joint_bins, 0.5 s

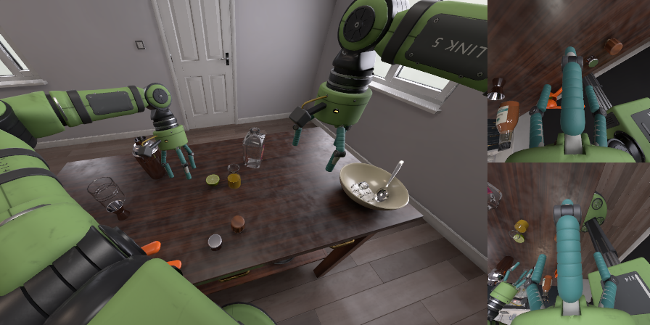R joints 121 2 -96 67 -59 98 -115, 466 43 305, 0 0 -100, 0 -100 0, 102. L joints -2 107 -2 104 125 -88 49, 338 395 166, -17 -32 -93, 63 -76 15, 74. Torso joints 789. Camera 121 43 544, 63 38 -67, 51 -86 0

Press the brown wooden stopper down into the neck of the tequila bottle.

128 128 128 128 128 128 128 255 167 114 64 164 159 190 165 185 128
